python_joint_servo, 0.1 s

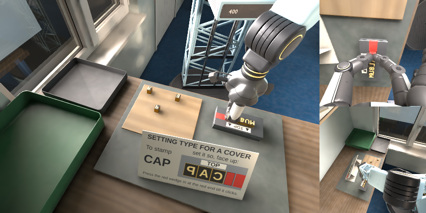R joints -23 43 -46 121 52 39 141, 594 -139 75, 0 0 -100, -94 34 0, 0, tips 0 -11 175, 30 122 159, 0 7 178, -30 122 159. Torso joints 508. Camera 928 -388 568, -59 3 -81, 3 100 1
arm.servo_j([-0.399, 0.749, -0.811, 2.107, 0.904, 0.678, 2.454])
arm.gripper.move(0.000)
arm.move_thumb(0.000, -0.011, 0.175)
arm.move_index(0.030, 0.122, 0.159)
arm.move_middle(0.000, 0.007, 0.178)
arm.move_ring(-0.030, 0.122, 0.159)
torso.move(0.508)

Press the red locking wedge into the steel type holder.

arm.servo_j([-0.388, 0.759, -0.797, 2.105, 0.918, 0.668, 2.444])
arm.move_thumb(0.000, -0.009, 0.175)
arm.move_index(0.030, 0.114, 0.165)
arm.move_middle(0.000, 0.002, 0.177)
arm.move_ring(-0.030, 0.114, 0.165)
